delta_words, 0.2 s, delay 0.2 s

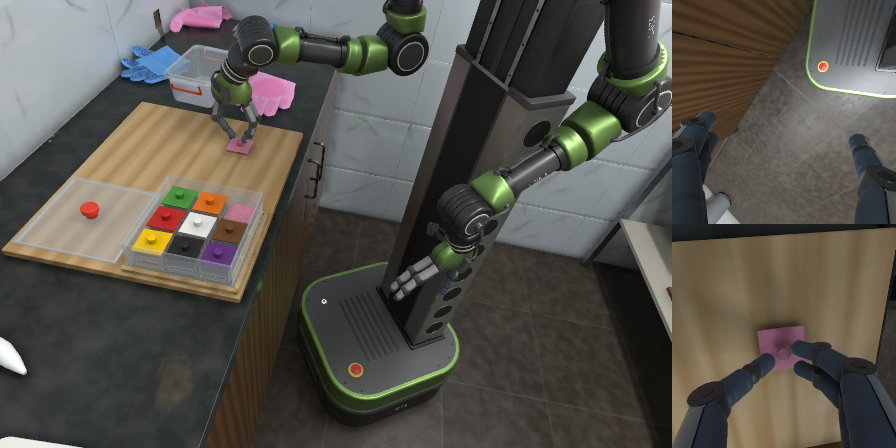R -159 620 888, 10 99 -2, 98 -10 -16, 17, tips 0 -17 145, 12 16 146, -12 17 147. L 279 750 564, -35 93 -15, 85 38 36, 126, tips 0 75 145, 12 -74 147, -12 -74 147. Base. Camera 1537, 9 71 70, 99 -12 0

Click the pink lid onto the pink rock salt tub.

R down 18 tipaway 0 close 13t500507500i500492500m500494500 L right 0 B500500500
